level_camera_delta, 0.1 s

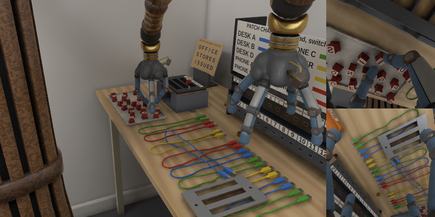R 259 333 647, 0 100 0, -69 0 73, 195, tips 0 -110 179, 109 0 179, 0 109 179, -109 0 179. L -50 504 1181, 0 100 0, 100 0 6, 21, tips 0 20 179, 146 0 157, 0 -20 179, -146 0 158. Camera 550, 0 42 91, 100 0 0

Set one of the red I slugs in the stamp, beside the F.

R500500500500500500500t500500500m500500500 L500510500500500500496t500497500i500500500m500503500r500500500
